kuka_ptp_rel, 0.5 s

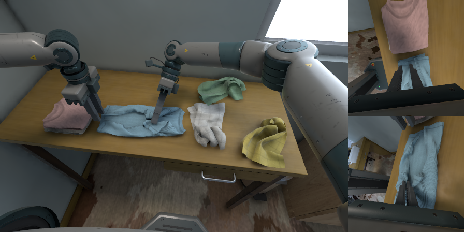R joints 85 1 -105 66 -45 80 -35, 501 132 872, -64 25 -73, 77 9 -64, 4. L joints 99 63 -107 125 -90 81 -29, 474 333 910, -4 0 -100, 100 0 -4, 24. Torso joints 689. Base. Head 7 53. Camera 130 12 1406, 60 7 -80, 12 -99 0

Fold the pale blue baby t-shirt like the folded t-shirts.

R: PTP_REL {A1 0.07, A2 0.67, A3 -0.14, A4 2.24, A5 -0.23, A6 -1.16, A7 1.05}
R: GRIP(27.7)
L: PTP_REL {A1 -1.12, A2 -0.09, A3 -0.14, A4 -0.13, A5 -1.05, A6 -0.67, A7 0.11}
SET_torso({t1 9.0})
